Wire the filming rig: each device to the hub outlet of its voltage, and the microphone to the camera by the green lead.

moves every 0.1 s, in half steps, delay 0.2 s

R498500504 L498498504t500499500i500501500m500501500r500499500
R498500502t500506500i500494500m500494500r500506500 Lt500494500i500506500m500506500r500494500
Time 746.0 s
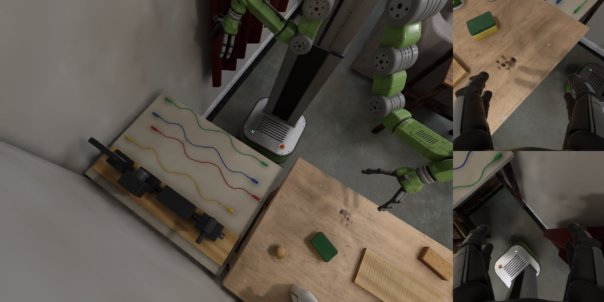C569 R503710469461591484472505596126t518426647i518574647m482574647r482426647e593680449 L654711289445582485487509599126t518574647i518426647m482426647r482574647e664681368

R496500500t500512500i500489500m500489500r500511500 L498496502498500498500t500488500i500512500m500512500r500488500
R486496497498498502500t500511500i500489500m500489500r500511500 L496492502497502492500t500489500i500512500m500512500r500488500
R472492494498494502500t500509499i500490499m500490499r500511499 L492488503495504484500t500491500i500511500m500511500r500489500
R453486485498492504500t500506500i500489500m500489500r500511500 L488480501490508473500t500494500i500511500m500511500r500489500
R436482476498488504500t500505500i500489500m500489500r500511500 L480472499485512461500t500495500i500511500m500511500r500489500
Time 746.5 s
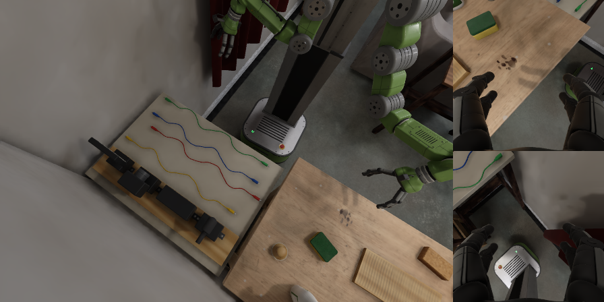C569 R502710468461590484471505596111t518437647i518564647m482564647r482436647e592681450 L654710289447583485488510599110t518563647i518437647m482437647r482563647e663681368

R424478467498486506500t500506500i500488500m500488500r500512500 L476464500483514449500t500495500i500511500m500511500r500489500
R415476460497484508500t500507500i500489500m500489500r500511500 L472458500480516439500t500493500i500511500m500511500r500489500
R415474452497484508500t500508500i500489500m500489500r500511500 L472452502479520433500t500492500i500511500m500511500r500489500
R418472443497484508500t500508500i500488500m500488500r500512500 L472446506481522431500t500491500i500512500m500512500r500488500
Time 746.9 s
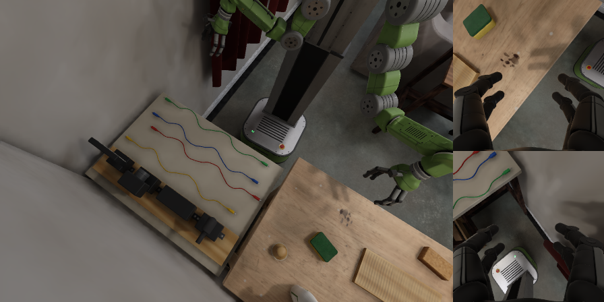C569 R489706463459589480463504593091t518444647i518551647m482551647r482450647e582683458 L651705288470593479501522598090t518556647i518450647m482450647r482550647e656682369

R424472437497484508500t500508500i500488500m500488500r500512500e421508513 L473442510485522431500t500491500i500512500m500512500r500488500
R429472433497484508500t500509500i500488500m500488500r500512500 L473438514489524429500t500491500i500512500m500512500r500488500
R433474426495486508500t500509500i500488500m500488500r500512500 L473436516495524428500t500492500i500512500m500512500r500488500
R437474422495486508500t500511500i500488500m500488500r500512500 L475438518499524428500t500490500i500512500m500512500r500488500
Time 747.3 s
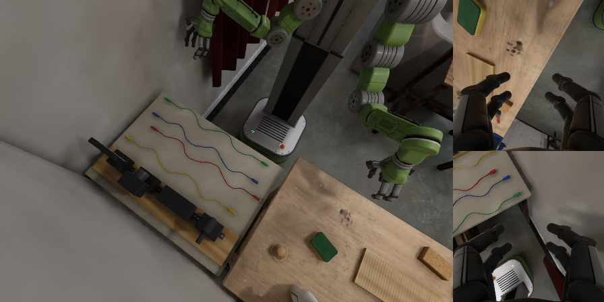C569 R471701450458587473452503588067t518454647i518537647m482537647r482463647e564684463 L646694289515593467529528591066t518545647i518463647m482463647r482537647e644682371

R444474418494486506500t500512500i500494500m500494500r500506500 L477440518503524428500t500488500i500506500m500506500r500494500
R454474415494486506500t500512500i500495500m500495500r500505500 L479442515505526425500t500488500i500505500m500505500r500495500
R468474412495486508500t500512500i500497500 L481448515507526425500t500491500i500502500m500502500r500498500
R482474411495484508500t500509497i500483495m500483495r500516495 L481450513507524427500t500491497i500517495m500517495r500483495
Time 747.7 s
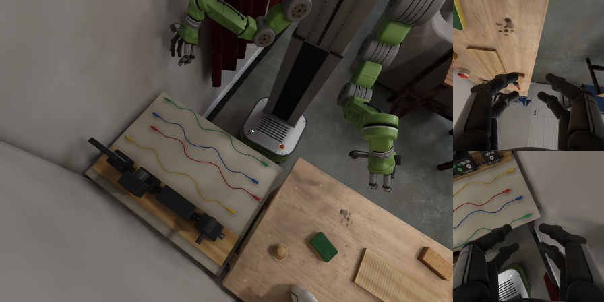C569 R457695432457584466443503582041t518467647i518524647m482524647r482476647e549683461 L641680292553574459556506583041t518533647i518476647m482476647r482524647e632679375

R500472410495484508500t500502500i500499500m500499500r500501500 L483452511507522427500t500497500i500501500m500501500r500499500
R516470409494484506500t500501500 L485454509507522427500t500494499i500507498m500507498r500493498
R530470408494484506500i500507502m500507502 L484454507507524427500t500499501i500493502m500493502r500507502
R542470411494484506500e502502476 L482456503507524427500
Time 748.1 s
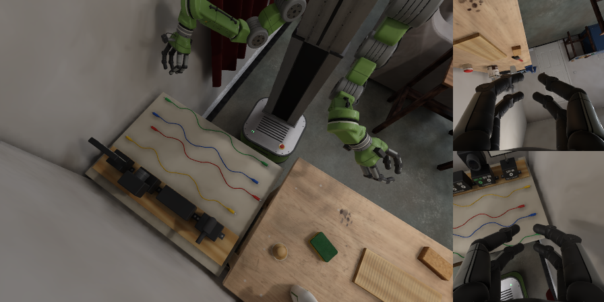C569 R452690412457580459434503575019t518479645i518514645m482514645r482486645e541680456 L637667295576540450563469571020t518522645i518486645m482486645r482514645e627681381

R552470414494484506500e507504480 L482456501505524425500
R557470418492484507500e511500481 L482456497505526425500
R563470422492484505500e515498483 L480456495505528427500
R567470425494484504500e513498483 L480458493503528428500
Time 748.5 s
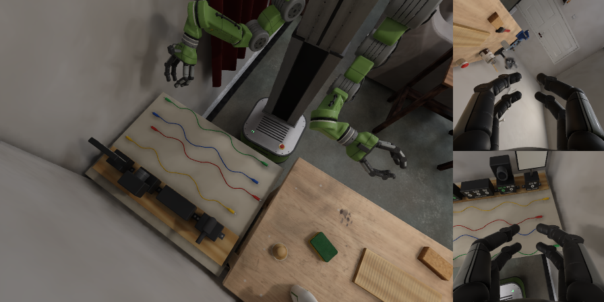C569 R460684392459577452425502566026t518479646i518521647m482521647r482479647e541680451 L633656295578500437548434558025t518521646i518480647m482480647r482520647e630687389

R571468429494484504500e513502483 L477456492503530428500
R574470433492482505500 L475456490503532430500
R576470435492482505500 L475456490503534432500
R580470438492484505500 L473458490504534436500
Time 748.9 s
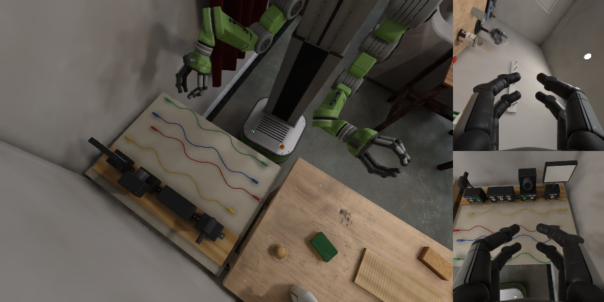C569 R474677375462573444418501557026t518479646i518521647m482521647r482479647e545680448 L627645293554467423517414549025t518521646i518479647m482479647r482521647e639690400

R584468444492484505500 L473462492500532442500
R585468448492482503500 L476468494498530448500
R587468452492482503500 L480474495499528454500
R587468456492482503500e515500485 L480478497497526460500
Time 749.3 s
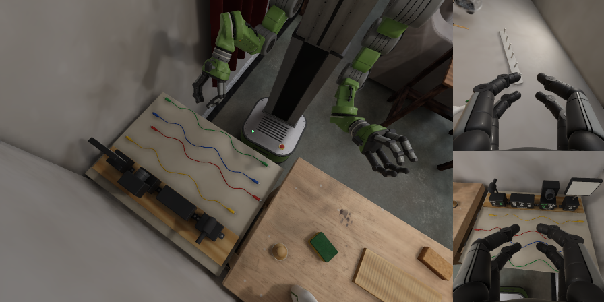C569 R492671361466569436412500547026t518479646i518521647m482521647r482479647e549679445 L620635291515452414486413546025t518521646i518479647m482479647r482521647e646691408

R586470462494482502500e513502485 L482480499495524462500
R578472469494484502500 L482482501496522464500
R565476476494488502500 L482484501496522464500
R549484483496490500500 L482484503495522462500
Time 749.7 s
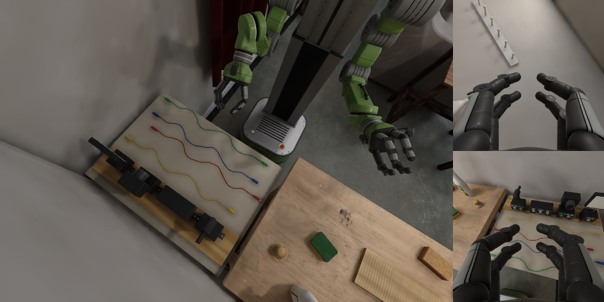C569 R511664350473565428406500535026t518479646i518521647m482521647r482479647e552679442 L614629290483450415468421553025t518521646i518479647m482479647r482521647e648689411

R529488490496494500500 L478484503497522458500
R514492497 L472484506499524452500
R506498502 L466482508502524444500
R502498502500498500500 L458482509506524437500
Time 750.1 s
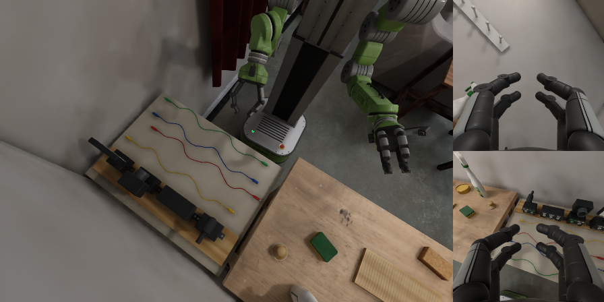C569 R522660346478562425404500528026t518479646i518521647m482521647r482479647e555678441 L609626290457456421456434561025t518521646i518479647m482479647r482521647e648686409

L453486509509518431500
L449488511513510427500
L447488516519502425500
L445488520521494428500
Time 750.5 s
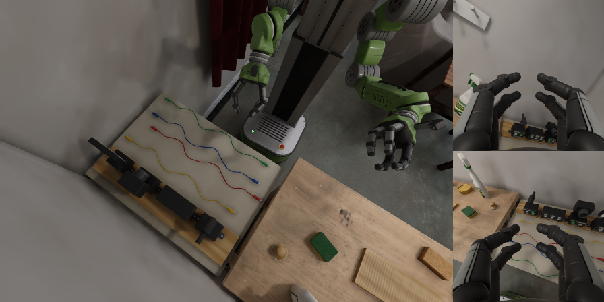C569 R523659345478562424404500528026t518479646i518521647m482521647r482479647e555678441 L599623292431485429441456568025t518521646i518479647m482479647r482521647e647678398

L447490524520488437500
L454492527516484447500
L466494526513484459500e448454471
L477496522510486469500e454472475
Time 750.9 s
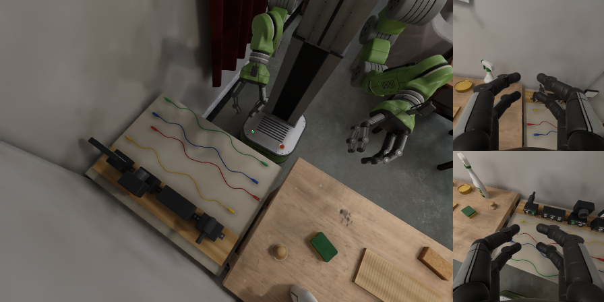C569 R523659345478562424404500528026t518479646i518521647m482521647r482479647e555678441 L587623295437531428422484561026t518521646i518479647m482479647r482521647e640663387

L487498513507492482500e471480486
L495498508503496492500e486488495
L498498506e494496498
L500498504500500498500e498498498
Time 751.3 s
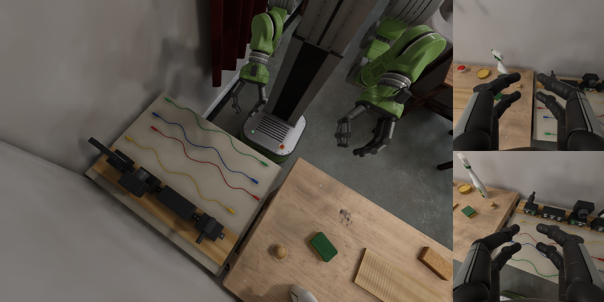C569 R523659345478562424404500528026t518479646i518521647m482521647r482479647e555678441 L581622299454549426415499552026t518521646i518479647m482479647r482521647e631656382

Le500498498
R500500502
hold
hold
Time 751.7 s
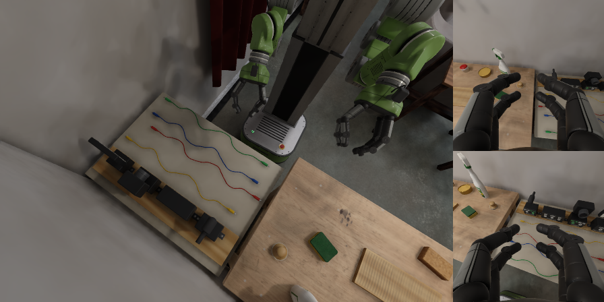C569 R523659345478562424404500528026t518479646i518521647m482521647r482479647e555678441 L581622300456550426414500551026t518521646i518479647m482479647r482521647e631655382

hold
R502496504 L502498504
hold
L502498504
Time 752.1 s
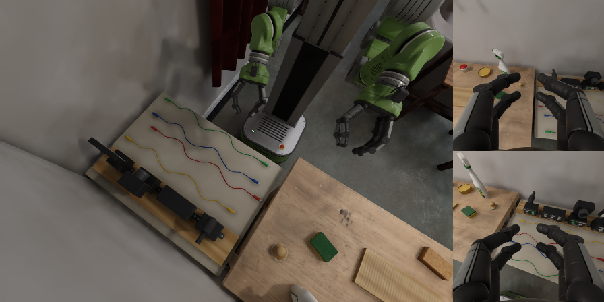C569 R523660345478562424404500528026t518479646i518521647m482521647r482479647e555678441 L581622300455550426414500551026t518521646i518479647m482479647r482521647e631655382

hold
hold
B501499500
B507495498
B517489496
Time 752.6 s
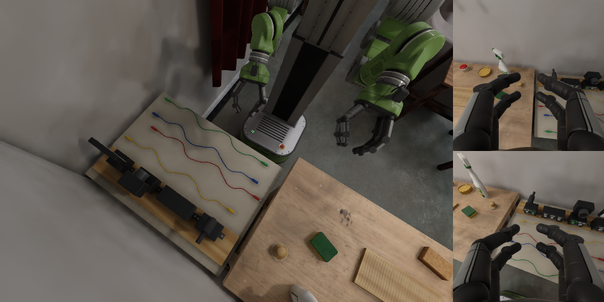C569 R523659346478562424404500528026t518479646i518521647m482521647r482479647e555678441 L581622300455550426414500551026t518521646i518479647m482479647r482521647e631655382

R494502500 B529481493
B538474491
B544470489
B547468489
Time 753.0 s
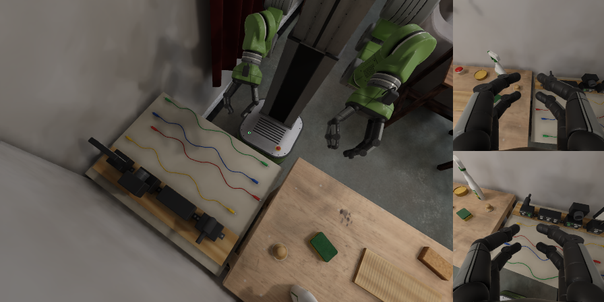C569 R513658343477561424404499529026t518479646i518521647m482521647r482479647e547678438 L571621297454549426415499553026t518521646i518479647m482479647r482521647e622655379

B547468489
B543471489
B537475490
B529481493
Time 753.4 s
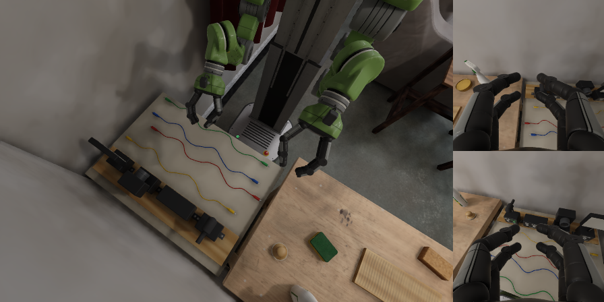C569 R484660335475562426405500532026t518479646i518521647m482521647r482479647e525678430 L540623286452550428417500556026t518521646i518479647m482479647r482521647e598655368

B518488496
hold
hold
hold
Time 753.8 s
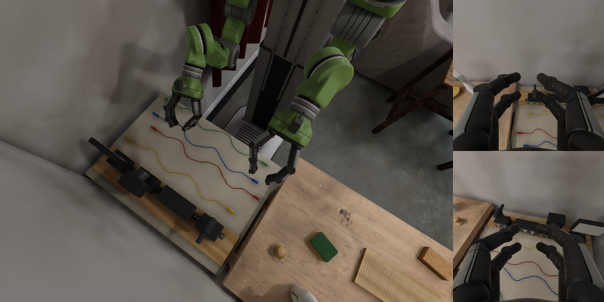C569 R470660333474562426406500534026t518479646i518521647m482521647r482479647e510678426 L525623283451550429418500557026t518521646i518479647m482479647r482521647e582655363

hold
hold
hold
hold
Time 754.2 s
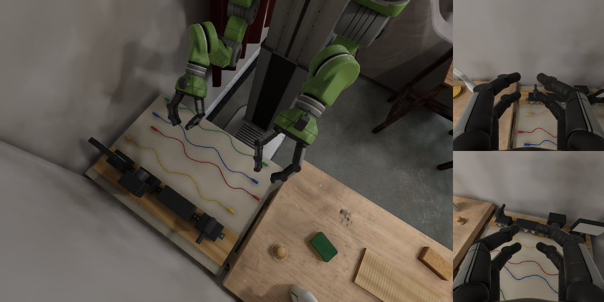C569 R473659333473561426406500534026t518479646i518521647m482521647r482479647e510678426 L528622284450550429418500557026t518521646i518479647m482479647r482521647e582655363

hold
hold
hold
hold
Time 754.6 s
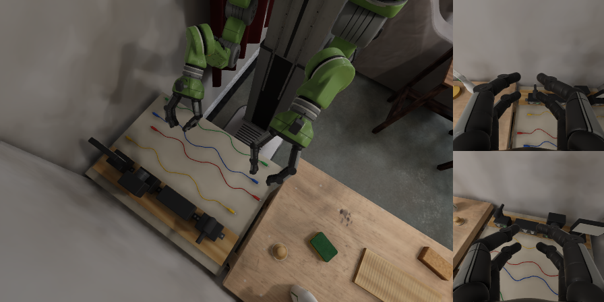C569 R471660333473562426406500534026t518479646i518521647m482521647r482479647e510678426 L526623283451550429418500557026t518521646i518479647m482479647r482521647e582655362

R500506500e498506498 L500506500e498506498
R498520500e498518498 L498520500e498518498
R498530500e500532498 L498530500e500532498
R500538502e500540500 L500538502e500540500
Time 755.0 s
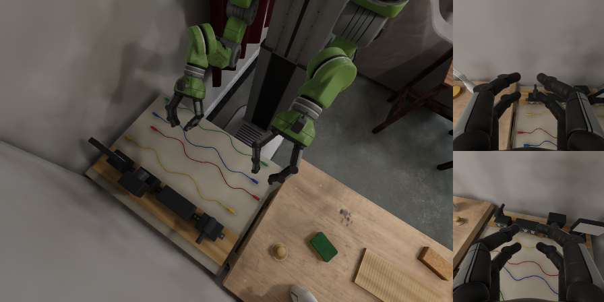C569 R472661333473562426406500534026t518479646i518521647m482521647r482479647e510679426 L527623283450550429418500557026t518521646i518479647m482479647r482521647e582656362

R502548504e502546504 L502546504e502546504
R502552504e502548506 L504552504e502552504
R502546502e500546500 L502548504e500548500
R502544502e500546498 L500544502e500544500
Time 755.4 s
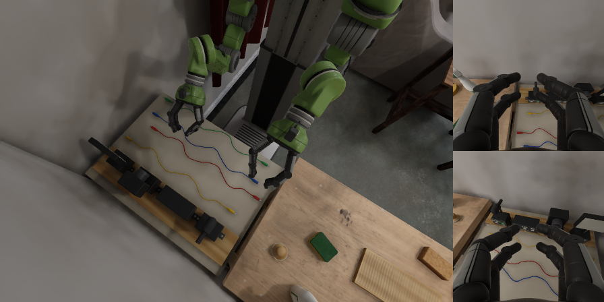C569 R471671333473562426406500534026t518479646i518521647m482521647r482479647e510687426 L527633283450550429418500557026t518521646i518479647m482479647r482521647e582664363

R500544502e500544498 L500542502e498542498
R500546502e500544500 L500546502e500546498
R500542502e500544498 L502544502e500544498
R502542502e500544498 L502544504e500544500
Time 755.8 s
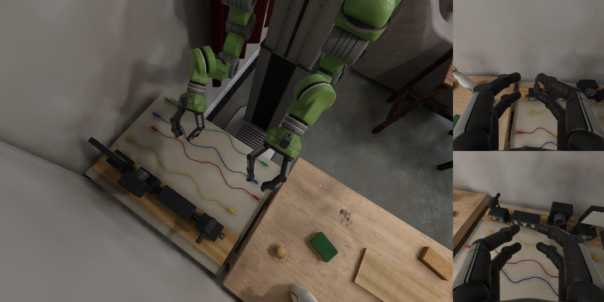C569 R471681333473562426406500534026t518479646i518521647m482521647r482479647e510697427 L527644283450550429418500557026t518521646i518479647m482479647r482521647e582675363

R502542502e500544498 L502540504e498542498
R502542502e500544498 L500540502e498542498
R500542502e500544498 L500542502e500542498
R500542502e500544498 L500542502e500544498
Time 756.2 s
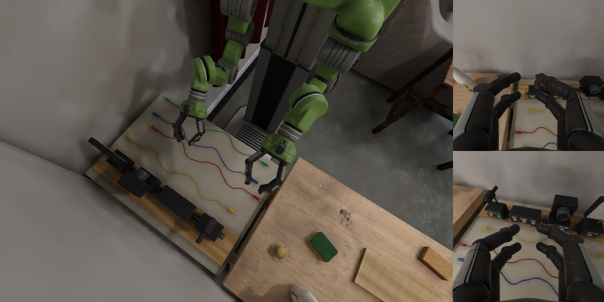C569 R471691333473562426406500534026t518479646i518521647m482521647r482479647e511707427 L527653283450550429418500557026t518521646i518479647m482479647r482521647e582685363

R500542502e500544498 L502542502e500544498
R502536502e498540496 L502536502e498540496
R502526502e495534492 L502526502e496530494
R502514502e498520494 L500514502e498520494
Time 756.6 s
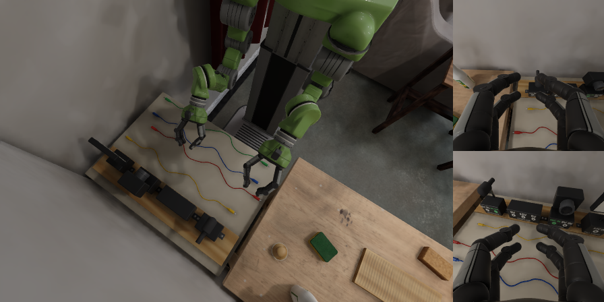C569 R471700333473562426406500534026t518479646i518521647m482521647r482479647e510717427 L527663283450550429418500557026t518521646i518479647m482479647r482521647e582694363

R500504502 Le498508496
hold
hold
hold
